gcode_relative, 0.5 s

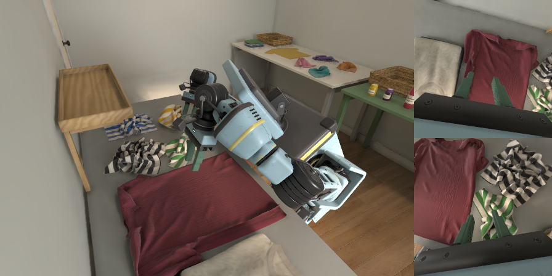R 378 -373 1011, 45 25 -86, 44 -90 -4, 39. L 550 102 1141, 30 0 -95, -1 -100 0, 41. Base. Camera 758 635 1611, -36 -75 -56, -90 43 0

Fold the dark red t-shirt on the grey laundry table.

T1 G91 G1 X7.5 Y2.6 Z-6.3 A1.8 B0.2 C-1.3 S38.9
